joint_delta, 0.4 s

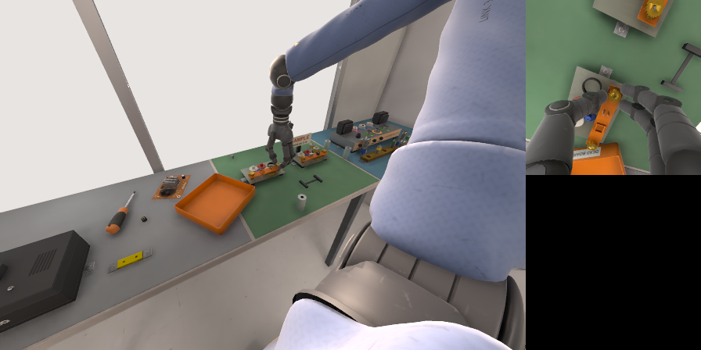R joints -14 133 1 121 -54 26 -50, 573 -538 65, 0 -1 -100, -99 -11 0, 19, tips 0 -22 177, 15 21 178, -15 20 178. Torso joints 507. Base. Head -40 37. Camera 120 -63 487, 61 -51 -60, -65 -76 0

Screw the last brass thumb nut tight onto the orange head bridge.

R501535471505548508057499t500500500i500500500m500500500 B500500500 E500500
